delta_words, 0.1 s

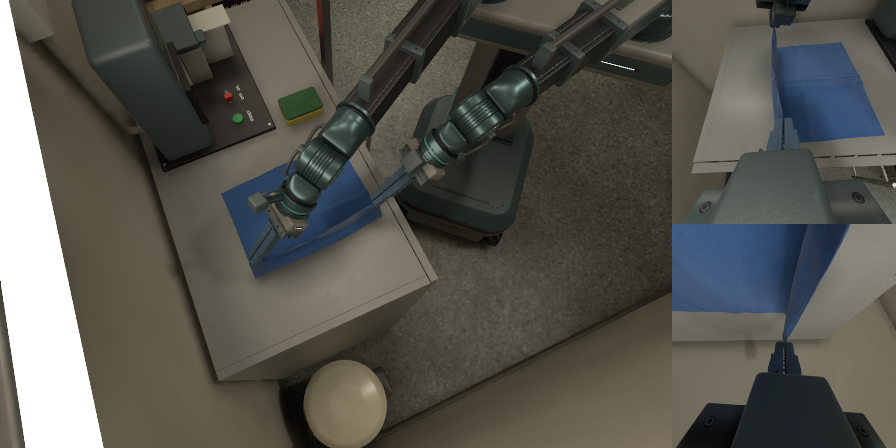R -172 743 214, -56 70 -45, 49 -15 -86, 2. L 66 743 334, -65 70 -30, -43 -2 90, 1. Camera 826, -2 94 35, 100 2 0

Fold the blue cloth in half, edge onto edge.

R left 19 up 19 away 40 tipnear 5 tipleft 4 L left 19 up 19 away 38 tipnear 3 tipleft 5 close 1
